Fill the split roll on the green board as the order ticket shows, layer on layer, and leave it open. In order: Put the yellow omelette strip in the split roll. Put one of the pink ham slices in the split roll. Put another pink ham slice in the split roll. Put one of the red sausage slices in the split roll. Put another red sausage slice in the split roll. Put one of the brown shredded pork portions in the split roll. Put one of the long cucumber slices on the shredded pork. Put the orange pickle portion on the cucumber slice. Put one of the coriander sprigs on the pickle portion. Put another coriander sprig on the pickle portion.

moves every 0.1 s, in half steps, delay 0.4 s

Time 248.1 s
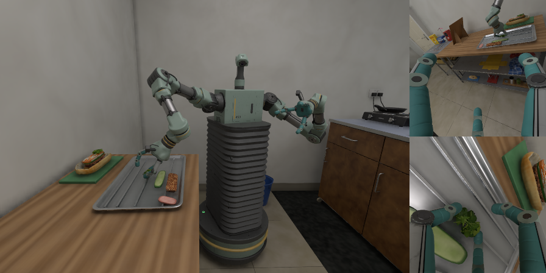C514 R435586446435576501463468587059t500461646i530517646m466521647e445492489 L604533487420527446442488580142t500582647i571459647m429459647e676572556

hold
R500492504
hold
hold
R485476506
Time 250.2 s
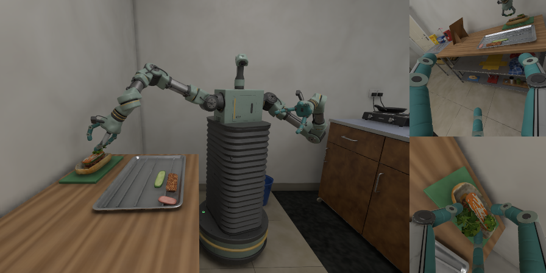C514 R379560456435576500462467586057t500463646i529517646m467520646e427485519 L604533487420527446442488580142t500582647i571459647m429459647e676572556

hold
hold
hold
hold
Rm502497500
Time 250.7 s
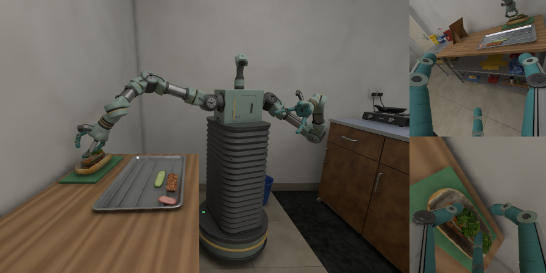C514 R365570458435576500461467586057t500463646i529517646m467520646e423494519 L604533487420527446442488580142t500582647i571459647m429459647e676572556

Rt500501500m501499500
Rt500499500i501500500m499500500
Rt500497500i502501500m498501500
Rt500496500i504502500m497501500
Rt500496500i504503500m496502500
Rt500494500i508505501m494503500
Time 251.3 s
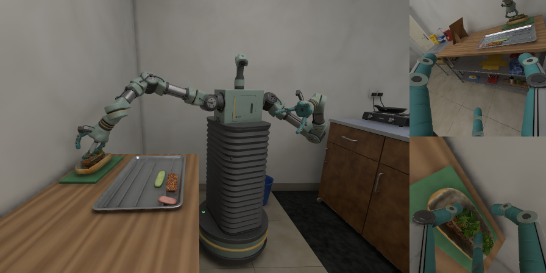C514 R365571458435576500461467586057t500463647i529517646m466520646e423495519 L604533487420527446442488580142t500582647i571459647m429459647e676572556

Ri507504501m497502500
hold
hold
R500492502
R502470504i501501500
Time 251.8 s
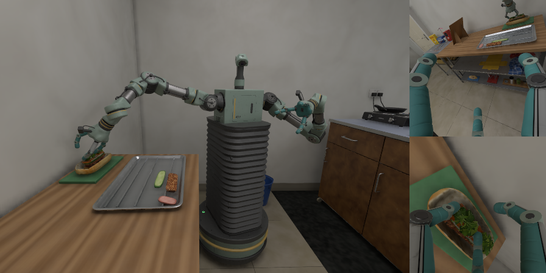C514 R366571458435576500461467586070t500456647i535520646m461523646e423495519 L604533487420527446442488580142t500582647i571459647m429459647e676572556

R505444507e505474513
R517414514
R530400523t500496500i504502500m496502500
R552400538t500495500
R573414552t500496500i504502500
R584428559
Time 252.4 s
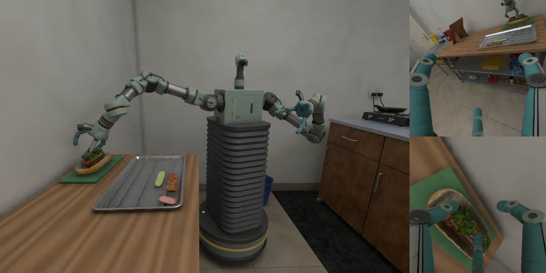C514 R366567458435576500461467586075t500454647i539523647m461523646e424492520 L604533487420527446442488580142t500582647i571459647m429459647e676572556

R582440561
R571450552
R558462543
R535476528
hold
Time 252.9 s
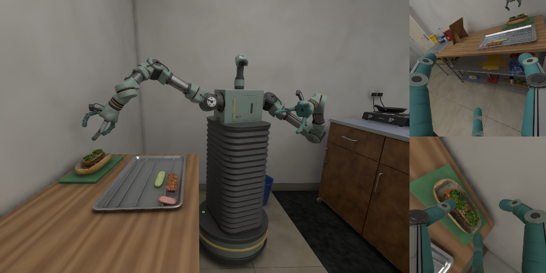C514 R377548466434575499461467586083t500450647i543525647m457525646e429475530 L604533487420527446442488580142t500582647i571459647m429459647e676572556

R505494507
hold
hold
hold
hold
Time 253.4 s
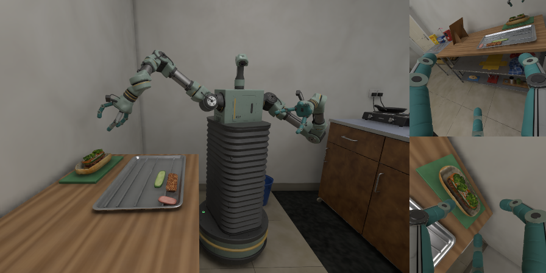C514 R388541474434575499461467586084t500450647i543525647m457525646e434466537 L604533487420527446442488580142t500582647i571459647m429459647e676572556

hold
hold
hold
hold
hold
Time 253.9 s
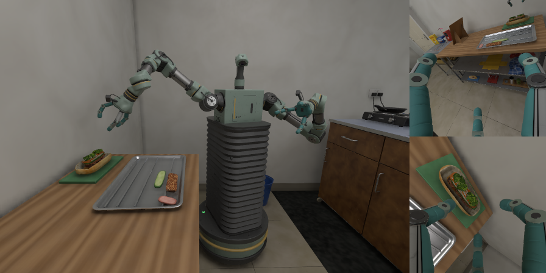C514 R388541474435576500461467586084t500450647i543525647m457525646e434465537 L604533487420527446442488580142t500582647i571459647m429459647e676572556

hold
hold
hold
hold
hold
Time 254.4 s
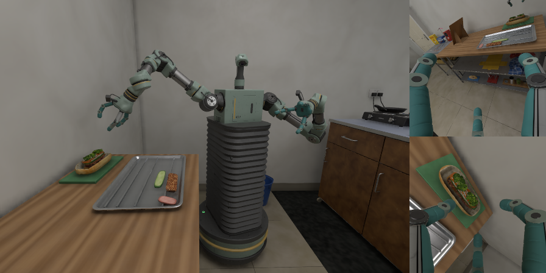C514 R388541474435576500461467586084t500450647i543525647m457525646e434465537 L604533487420527446442488580142t500582647i571459647m429459647e676572556

done
